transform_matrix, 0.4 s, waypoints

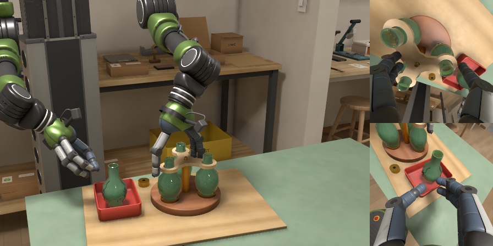R 512 -125 96, 67 40 -62, 66 -71 26, 20, tips 0 -19 145, 12 18 147, -12 18 147. L 629 51 114, -1 1 -100, 18 -98 -1, 113, tips 0 64 145, 12 -66 147, -12 -65 146. Base. Camera 1417 -418 561, -79 49 -35, 53 85 1
right matrix: 0.339 0.656 0.675 0.512 0.580 -0.710 0.399 -0.125 0.741 0.256 -0.621 0.096; gripper: 0.020; thumb: 0.000 -0.019 0.145; index: 0.012 0.018 0.147; middle: -0.012 0.018 0.147
left matrix: 0.983 0.181 -0.008 0.629 0.181 -0.983 0.009 0.051 -0.007 -0.010 -1.000 0.114; gripper: 0.113; thumb: 0.000 0.064 0.145; index: 0.012 -0.066 0.147; middle: -0.012 -0.065 0.146
base: 0.000 0.000 0.000

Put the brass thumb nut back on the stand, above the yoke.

right matrix: 0.339 0.656 0.675 0.512 0.580 -0.710 0.399 -0.125 0.741 0.256 -0.621 0.097
left matrix: 0.983 0.181 -0.008 0.628 0.181 -0.983 0.009 0.052 -0.007 -0.010 -1.000 0.126; thumb: 0.000 0.066 0.145; index: 0.012 -0.065 0.147; middle: -0.012 -0.064 0.146
